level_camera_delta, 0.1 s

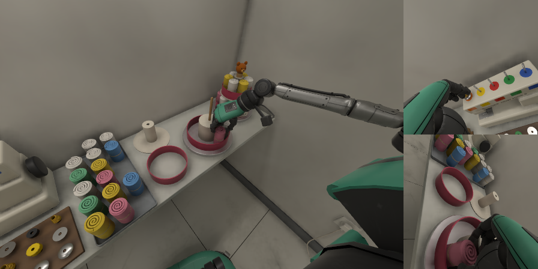R 96 414 430, -3 98 21, -99 -1 -11, 23, tips 15 20 124, 15 73 125, 6 43 69, -10 41 61, -21 40 56. L -502 173 18, 0 100 1, 81 1 -58, 96, tips 15 12 123, 21 -106 124, 4 -106 125, -13 -107 122, -28 -104 102. Base. Head -24 39. Camera 512, 4 72 70, 100 -5 0

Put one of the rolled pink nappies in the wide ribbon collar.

R501502500500500500498t500501500i500499500m500500501r500500500l500500500 L500500500 B500500500
